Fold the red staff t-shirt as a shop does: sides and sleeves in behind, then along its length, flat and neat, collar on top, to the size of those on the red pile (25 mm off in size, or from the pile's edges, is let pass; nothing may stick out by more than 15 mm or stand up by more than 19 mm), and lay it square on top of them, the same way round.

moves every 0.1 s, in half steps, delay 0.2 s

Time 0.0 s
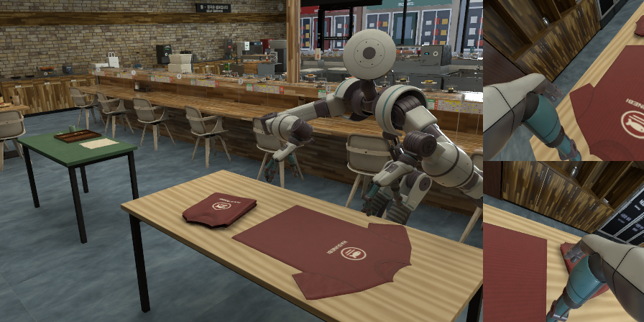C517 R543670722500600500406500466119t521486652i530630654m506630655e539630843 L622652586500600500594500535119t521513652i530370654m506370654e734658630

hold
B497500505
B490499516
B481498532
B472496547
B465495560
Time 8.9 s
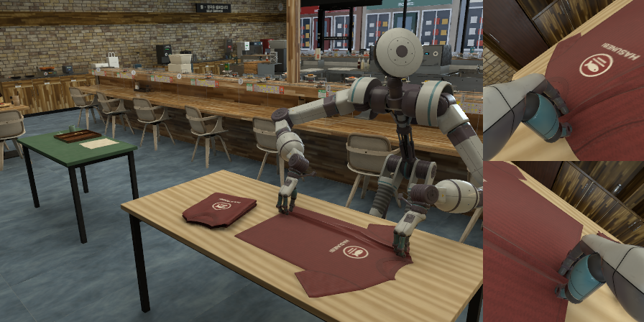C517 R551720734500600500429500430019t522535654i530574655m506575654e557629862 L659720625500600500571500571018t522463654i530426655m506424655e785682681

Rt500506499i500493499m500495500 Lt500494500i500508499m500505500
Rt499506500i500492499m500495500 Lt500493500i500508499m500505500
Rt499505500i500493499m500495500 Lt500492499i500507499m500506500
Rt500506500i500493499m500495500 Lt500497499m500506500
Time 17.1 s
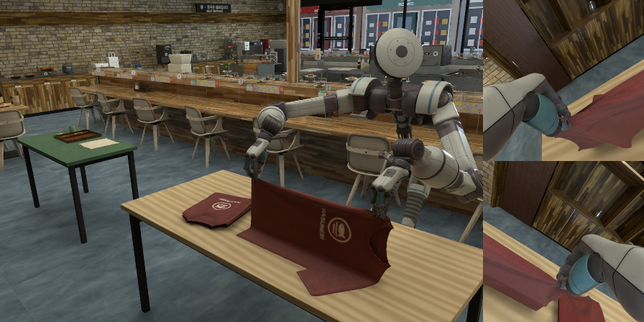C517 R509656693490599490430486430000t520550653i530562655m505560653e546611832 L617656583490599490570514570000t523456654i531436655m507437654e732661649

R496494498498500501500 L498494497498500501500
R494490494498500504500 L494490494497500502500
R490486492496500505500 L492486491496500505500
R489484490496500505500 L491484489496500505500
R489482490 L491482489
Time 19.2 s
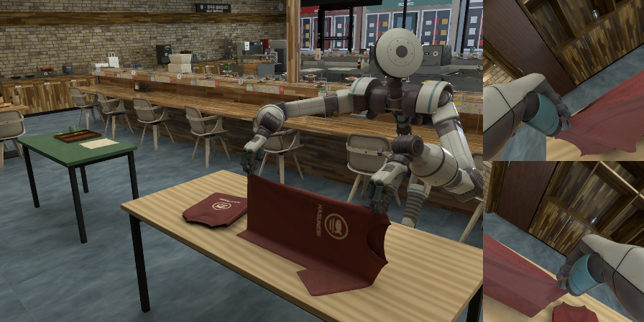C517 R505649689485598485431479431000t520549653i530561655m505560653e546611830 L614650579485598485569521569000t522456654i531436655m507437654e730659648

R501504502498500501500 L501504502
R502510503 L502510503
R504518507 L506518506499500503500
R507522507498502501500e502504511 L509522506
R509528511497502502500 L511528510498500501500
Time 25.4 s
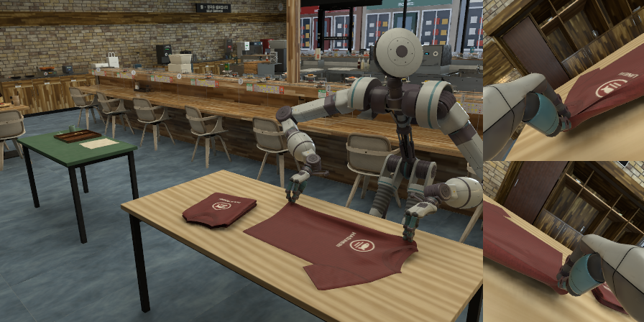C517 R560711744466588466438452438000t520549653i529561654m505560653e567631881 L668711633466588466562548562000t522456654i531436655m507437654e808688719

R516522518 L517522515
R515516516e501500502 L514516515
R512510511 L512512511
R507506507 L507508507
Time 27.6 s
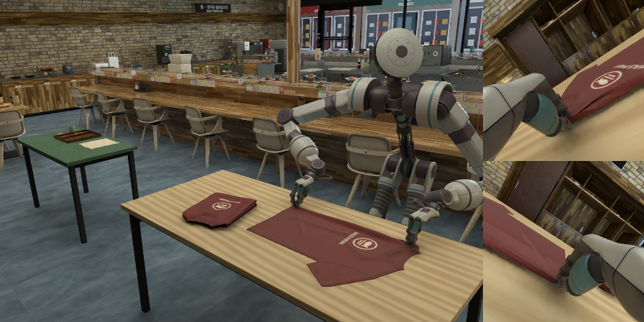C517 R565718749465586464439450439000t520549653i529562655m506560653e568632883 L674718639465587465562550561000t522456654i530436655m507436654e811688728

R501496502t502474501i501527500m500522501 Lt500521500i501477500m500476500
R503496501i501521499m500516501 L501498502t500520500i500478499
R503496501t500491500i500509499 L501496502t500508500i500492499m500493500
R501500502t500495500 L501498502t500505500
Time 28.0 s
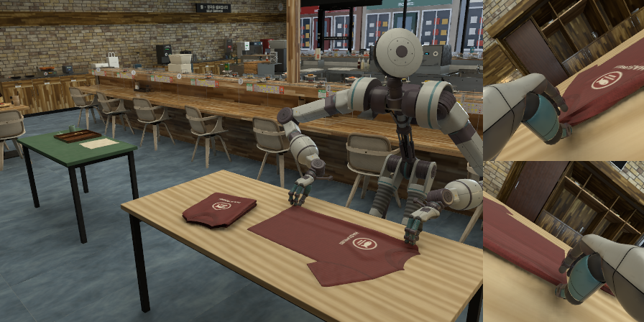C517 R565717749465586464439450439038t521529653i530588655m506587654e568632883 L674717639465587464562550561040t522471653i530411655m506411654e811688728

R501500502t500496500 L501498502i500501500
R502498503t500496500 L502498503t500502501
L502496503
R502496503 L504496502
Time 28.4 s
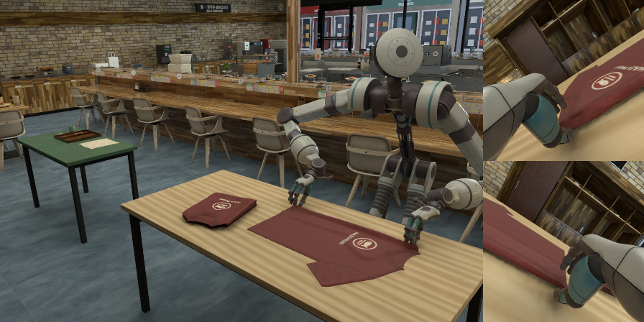C517 R566717749465587464439450439045t521525653i530591654m506590655e569631883 L674717639465587465562550561046t521475653i530410654m506410654e812688728

R504496502 L504496502t500499500
R505496504t500501500 L504496502
R505496504t500502500 L505496504
R504494507 L506494506t500499500
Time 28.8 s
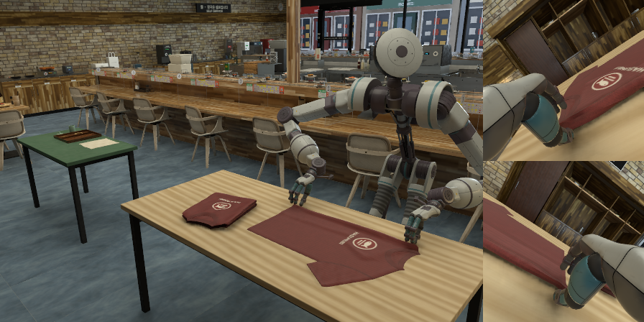C517 R567716750465587464439450439047t521523653i530591654m506590655e569631884 L675716640465587464562550561046t521476653i530410654m506410654e813687729

R507490507503500498500 L507492507503500498500
R508488509506500494500 L508488509507500496500
R509484506507500493500 L508484509507500493500
R510480508507500493500 L510480508507500493500
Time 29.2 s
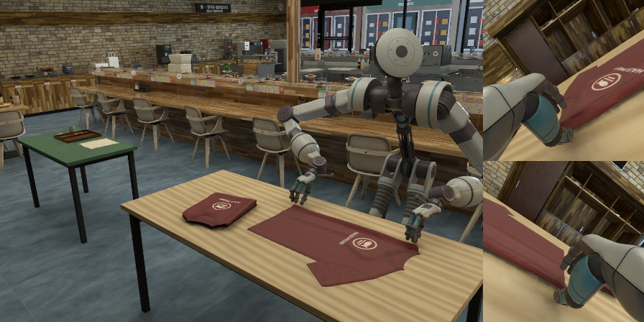C517 R568714752466588466438452438045t521525653i530591654m506590655e569629885 L677714642466588466562548562045t522475653i530410654m506410654e815685728

R507476507507500493500 L507476507507500493500
R504474507507500493500 L506474506507500493500
R500468500510500489500 L498470501510500489500
R495464496513500487500 L495466496513500487500
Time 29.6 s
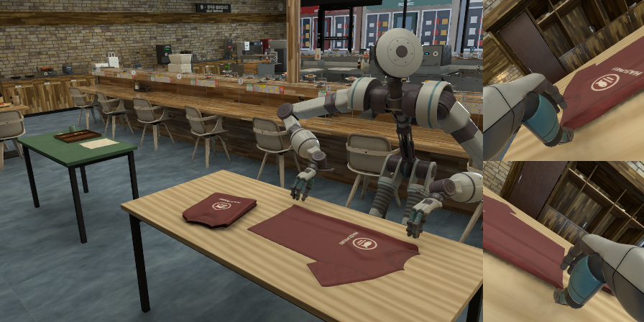C517 R570709754471591471436459436045t521525653i530591654m506590655e568624887 L679709643471591471565541564045t522475653i530410654m506410654e817682722

R490458492515500486500 L492458491515500486500
R492458491515500486500 L492458491515500486500
R496472493 L494472494510500489500
R499490498502500496500 L499490498
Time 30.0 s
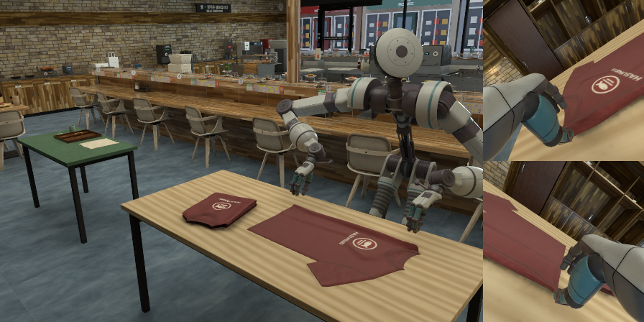C517 R569700752481596481432473432045t521525653i530591654m506590655e567619887 L677701642481596481568527568045t522475653i530410654m506410654e815677706

hold
R498498501500500500500
hold
R498500497t500499500i500502500m500502500 L499500498t500502500i500498501m500498501
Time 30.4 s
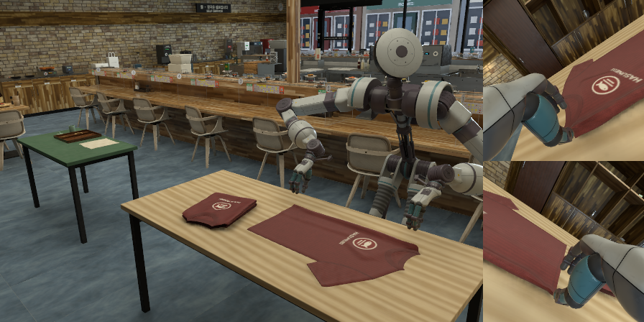C517 R569700753482597481431474432045t521525653i530591654m506590655e567618887 L678700643482597482568526568045t522475653i530410654m506410654e814677703

R493500493 L491500494
R486500485502500499500 L482500488502500499500i500499500m500498500
R476502475503500498500t500499500e489504479 L471500478503500498500e472502461
R468502466504500495500 L464500471504500495500e461502451
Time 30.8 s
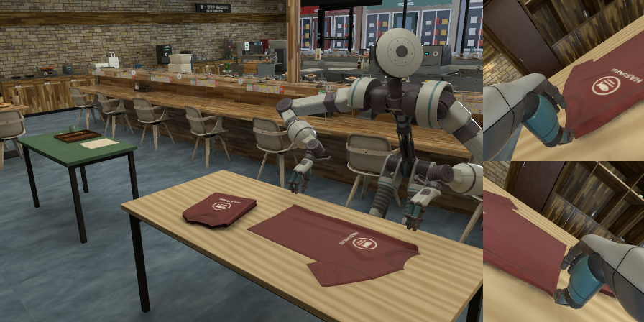C517 R567700751482597482431475432047t521524653i530592654m506592655e566619886 L676700641482597482568525568048t521476653i530408655m506408655e812677702

R460500457504500495500 L456502462504500495500e447510448
R455502453506500494500 L447502456506500494500
R446502447506500494500 L440502451507500496500
R441500443506500494500 L435500447507500496500
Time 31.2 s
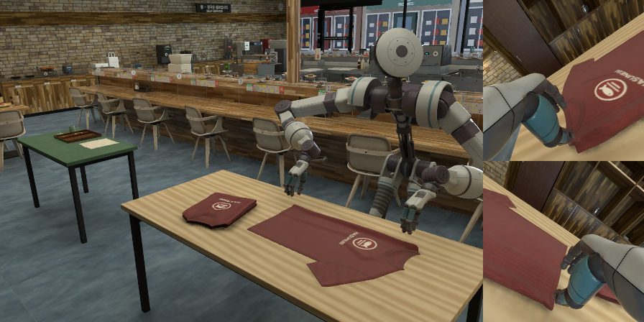C517 R560700743486598486431480431048t521524653i530592654m506592655e562621879 L667701634486598485569520569048t521476653i530408654m506407654e801679690

R443504442506500494500 L435504444506500494500
R443504442506500494500e477512443 L437504443506500494500
R443504442506500494500e478508440 L438506445506500494500
R444504443506500494500 L441504446506500494500
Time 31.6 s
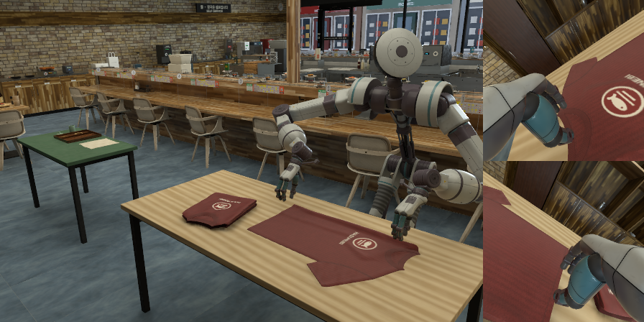C517 R546701729491599491430487430048t521524653i530592654m506592655e558625867 L651702621491599491570513570048t521476653i530408654m506407654e783682679

R445508445506500494500 L441506446506500494500
R446510447507500496500 L442510447506500494500
R446516447505500497500 L442516447505500497500
R447524448504500495500e488512441 L445524448503500498500
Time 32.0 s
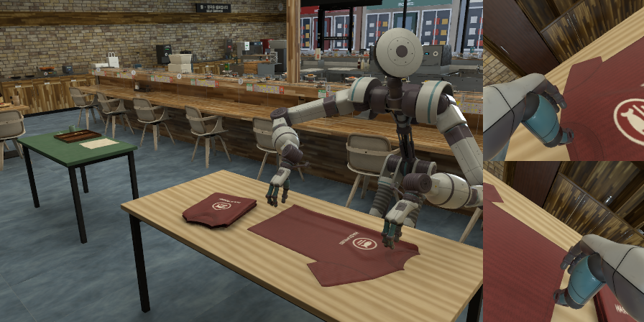C517 R534703717496600496429494429048t521524653i530592654m506592655e554628854 L639703610496600496571505571048t521476653i530408654m506407654e765682671

R453532454e491512442 L451532451503500498500
R458534458503500498500 L458536454502500496500
R467534467503500498500 L464534464501500497500
R473530473 L471530471
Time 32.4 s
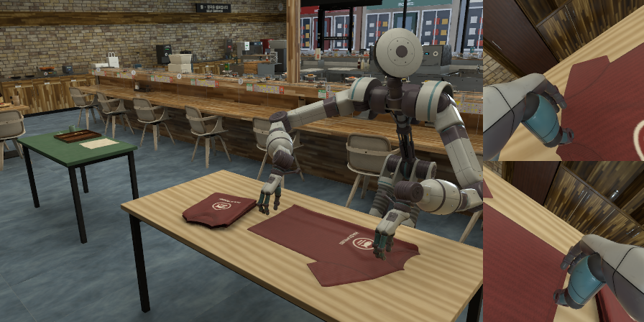C517 R525710708499600499429499429048t521524653i530592654m506592655e552631842 L629710600499600499571501570048t521476653i530408654m506407654e751681666

R480522480500502500500 L480522477500500500500
R486514485 L487516484
R491508494500500500500 L493508493500500500500
hold
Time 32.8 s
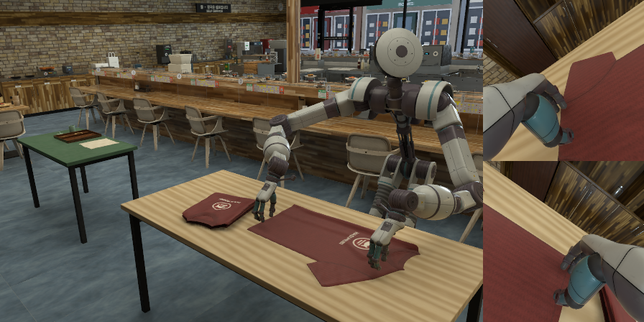C517 R521714704500600500429500430048t521524653i530592654m506592655e552634835 L625714596500600500571500570048t521476653i530408654m506407654e744681666

hold
hold
R500502500 L500504500
R500506500 L500508500
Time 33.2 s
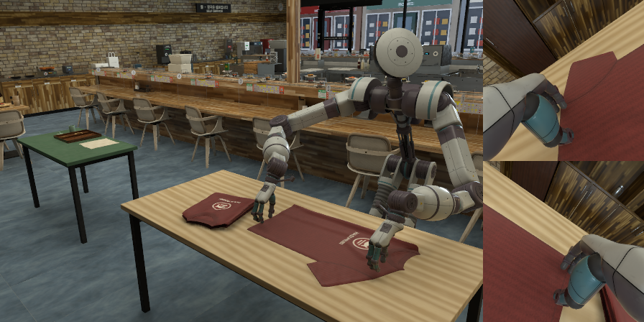C517 R521714704500600500429500429048t521524653i530592654m506592655e552634835 L625715595500600500571500570048t521476653i530408654m506407654e744681666

R500512500 L500512500
R500514500 L500512500
R502514499498500501500 L499512503498500501500
R500512500 L499512503
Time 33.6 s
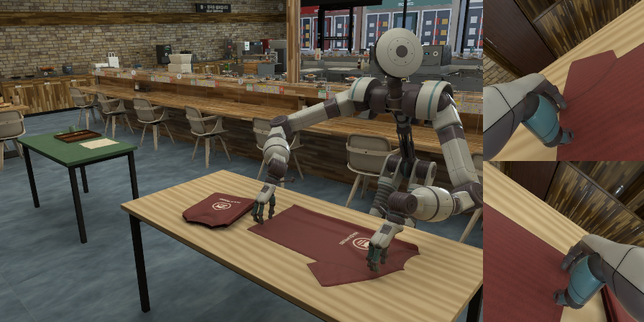C517 R520717704500600500429500429048t521524653i530592654m506592655e553635835 L625717595500600500571500570048t521476653i530408654m506407654e744681666

R500514500 L501514502
R500512500 L501514502
R500512500 L501512502498500501500
R500508500499500503500 L500508500
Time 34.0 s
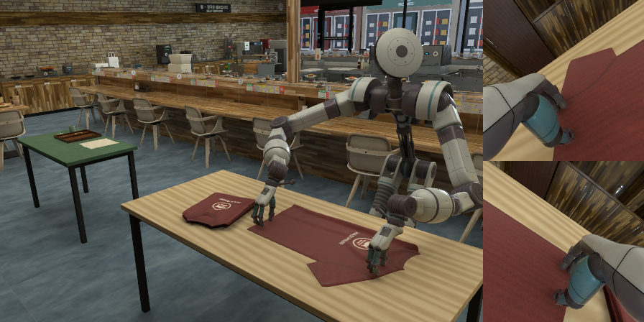C517 R521719704500600499429499429048t521524653i530592654m506592655e553636834 L625720596500600499571501570048t521476653i530408654m506407654e744682667

R501506502 L500506500
R501506502500500500500
hold
hold
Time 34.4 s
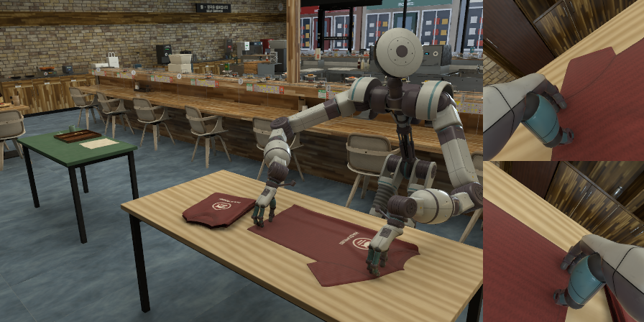C517 R521720704499600499429498430047t521524653i530592654m506592655e553637834 L625720596499600499571502570048t521476653i530408654m506407654e745683668

Rt500503500i500497500m500496500 Lt500496500i500503500m500504500
Rt500504500i500496500m500495500 Lt500494500i500505500m500505500
Ri500496500m500495500 L500506500m500505500
Rt500504500i500496500m500495500 Lt500495500i500505500m500505500
Ri500496500m500495500 Lt500495500i500505500m500505500
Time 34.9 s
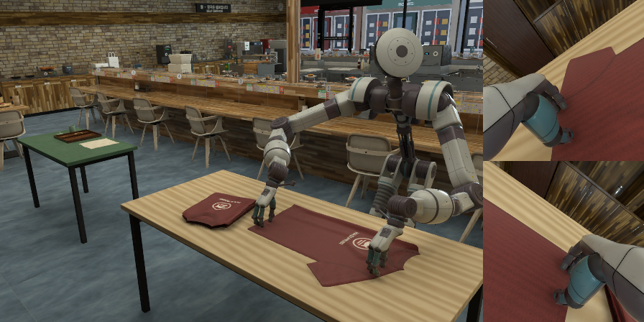C517 R521720704499600499429498430042t521526653i530589654m506588655e553637834 L625720596499600499571501570042t521474653i530412654m506411654e745683668

Rt500504500i500496500m500495500 Lt500495500i500505500m500505500
Rt500504500i500496500m500495500 Lt500494500i500505500m500505500
Rt500504500i500496500m500495500 Lt501494500i500505500m500505500
Rt500504500i500496500m500495500 Lt501494500i500505500m500505500
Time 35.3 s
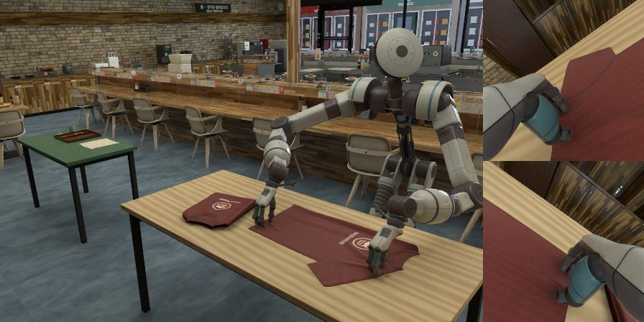C517 R521720704499600499429498430035t521529653i530585654m506583655e553637834 L625720596499600499571501570032t521470654i530417655m506417655e745683668

Rt500505500i500496500m500495500 Lt500494500i500505500m500505500
Rt500505500i500496500m500495500 Lt500493500i500505500m500505500
Rt500505500i500496500m500495500 Lt500493499i500505500m500505500
Rt500505500i500495500m500495500 Lt500493499i500506500m500505500
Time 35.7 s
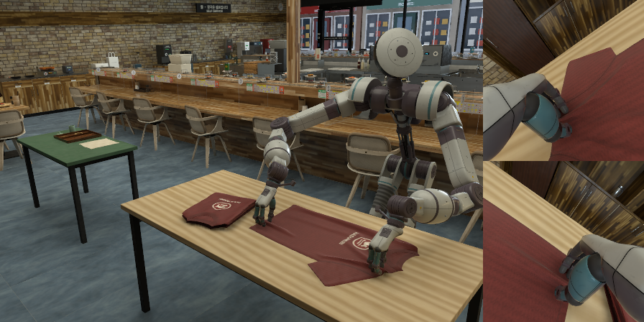C517 R521720704499600499429498430025t521532653i530580654m506576655e553637834 L625720596499600499571502570021t521464654i530423655m506424655e745683668

Rt500506500i500495500m500494500 Lt500493500i500506500m500505500
Rt500506500i500495500m500494500 Lt500495500i500506500m500505500
Rt500506500i500495500m500494500 Lt500494500i500507500m500505500
Rt500506500i500495500m500494500 Lt500493499i500507499m500506499
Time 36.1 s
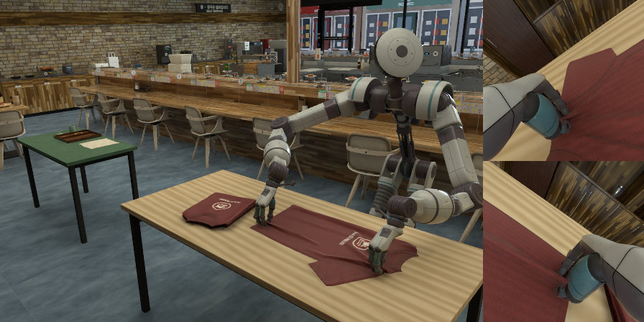C517 R521720704499600499429498430014t521537654i530574655m506570655e553637834 L625720596499600498571502570007t521457654i530430655m506430655e745683668

Rt500507500i500495500m500494500 Li500508499m500506500
Rt500507499i500495500m500495499 Lt500498499i500506499m500506500
Rt500508499i500494500 Lt501490497i499508497m500503498
Rt500503499i500494499 Lt503474491i499517493m500507495
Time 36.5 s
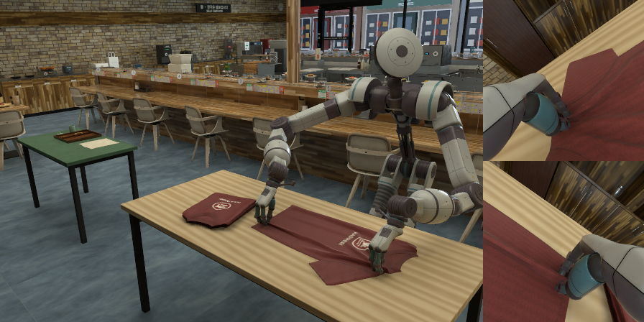C517 R521720704499600499429498430003t521542654i530568655m505563655e553637834 L624720596499600498571502570001t521456654i530434656m506435656e745683668

Rt500504499i500497499 Lt505461484i498523489m501511493
Rt502518494i500490496m501493497 Lt505457481i498525488m501512494
Rt503531488i499482492m501489495
Rt505539482i499476488m501487493 Lm501511494
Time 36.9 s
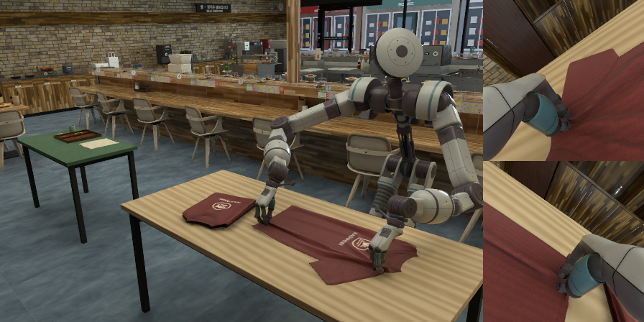C517 R521720704499600499429498430000t521544654i530564655m505562655e553637834 L625720596499600498571502570000t521455654i531437655m506438654e745683668

hold
hold
Ri500476488
hold
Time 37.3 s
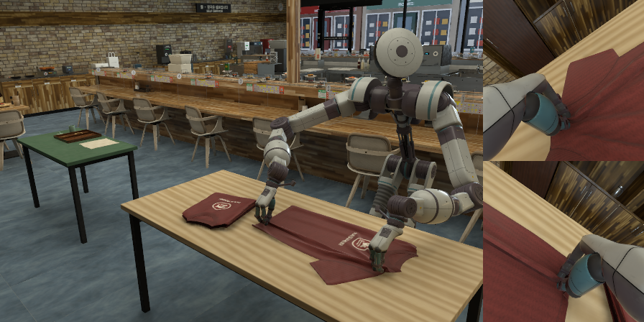C517 R521720704499600499429498429000t522546653i529564655m504558653e553637834 L624720596499600498571502570000t521455654i530437655m506438654e745683668

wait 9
R500498500 L502500499
R501492502e495488503 L503492501
R502482503 L505482504t506459481
R504474507 L507474507i498527487
R508466509 L511468510
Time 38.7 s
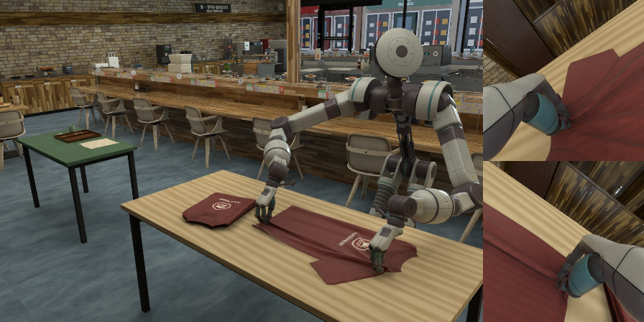C517 R521719704499600499429498429000t522546653i529564655m504558653e553635835 L625719596499600498571502570000t521454654i530436655m506438654e746683667

R512466511 L513466513
R512466511 L514466515502500499500
R512466514502500499500 L517466515
R514468517 L518466517
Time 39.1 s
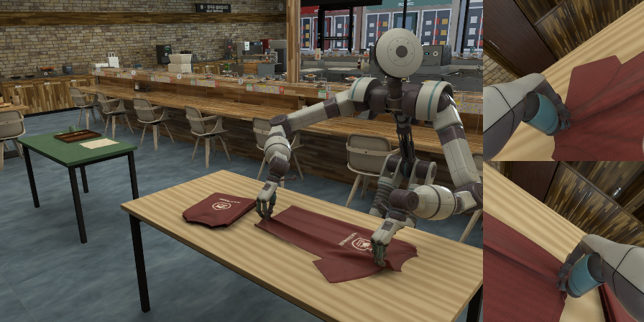C517 R523712706499600499429498429000t522546653i529564655m504558653e552632839 L627712599499600498571502570000t521454654i530436655m506438654e748682667

R516468518 L519468519502500499500
R520470520 L521470522
R520470520501500497500 L524472522
R519474521e499480520 L524476522502500499500
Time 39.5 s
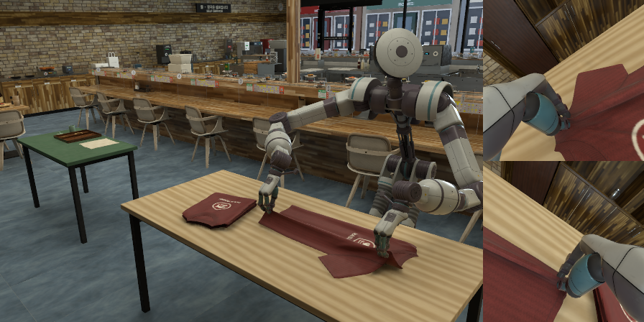C517 R526705710499600499429499430000t522546653i529564655m504558653e552629843 L631705602499600499571501571000t521454654i530436655m506438654e753681666

R516478518502500499500e498480516 L522478519
R513484513 L517484515
R510492512 L512492511
R504496507 L506496506
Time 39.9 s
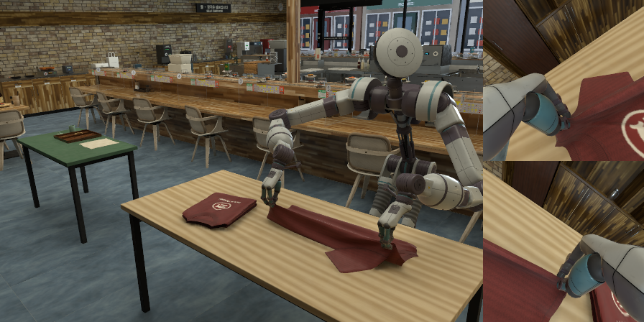C517 R530700714500600499429499429000t522546653i529564655m504558653e552626847 L636700607499600499571501571000t521454654i530436655m506438654e758680667

hold
L500500500
hold
hold
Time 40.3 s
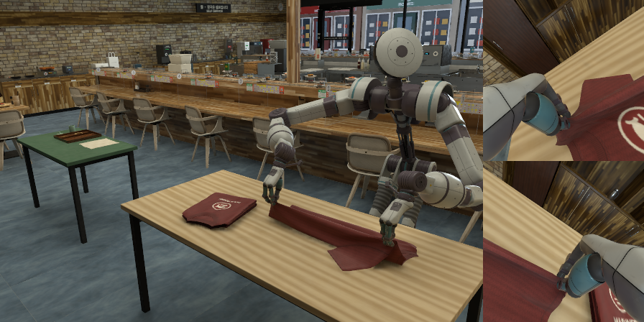C517 R531699715500600500429500430000t522546653i529564655m504558653e552626848 L637699608500600500571501571000t521454654i530436655m506438654e758680667

hold
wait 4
R502496503 L504496502
R506492506 L506492506
R508486509 L511486510
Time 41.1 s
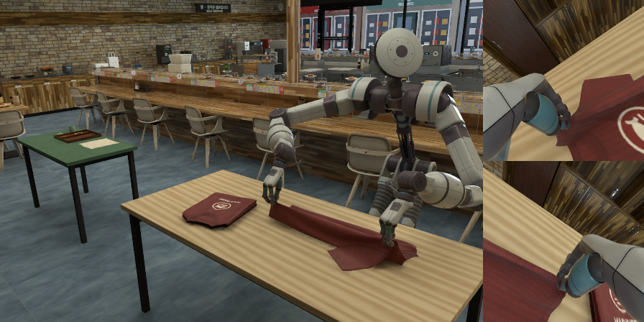C517 R531699715500600500429500429000t522547653i529564655m504558653e552625848 L637699608500600500571500571000t521454654i530436655m506438654e758680667

R510482512 L513482513
R514478515498500501500 L515478516
R516474518 L519474519
R519470521 L524470522498500501500e528490496
